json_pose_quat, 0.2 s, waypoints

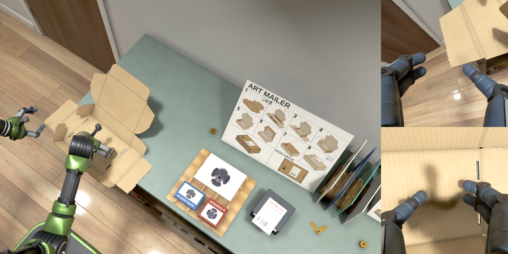R 584 -31 826, 38 -16 -91, -6 -99 15, 55, tips 0 -37 146, 12 35 146, -12 35 146. L 511 265 855, 76 9 -64, -32 -81 -49, 55, tips 0 37 145, 12 -36 147, -12 -36 147. Base. Camera 306 -663 2207, 36 26 -90, 58 -82 0
{"right": {"position": [0.584, -0.031, 0.826], "rotation": [0.078, 0.977, -0.017, 0.196], "gripper": 0.055, "thumb": [0.000, -0.037, 0.146], "index": [0.012, 0.035, 0.146], "middle": [-0.012, 0.035, 0.146]}, "left": {"position": [0.511, 0.265, 0.855], "rotation": [0.168, -0.869, 0.258, -0.388], "gripper": 0.055, "thumb": [0.000, 0.037, 0.145], "index": [0.012, -0.036, 0.147], "middle": [-0.012, -0.036, 0.147]}, "base": [0.000, 0.000, 0.000]}

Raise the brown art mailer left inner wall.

{"right": {"position": [0.582, -0.033, 0.813], "rotation": [0.092, 0.978, -0.012, 0.189], "gripper": 0.066, "thumb": [0.000, -0.047, 0.146], "index": [0.012, 0.036, 0.146]}, "left": {"position": [0.508, 0.278, 0.821], "rotation": [0.213, -0.831, 0.308, -0.411], "gripper": 0.056, "thumb": [0.000, 0.037, 0.146], "index": [0.012, -0.035, 0.146], "middle": [-0.012, -0.035, 0.146]}}
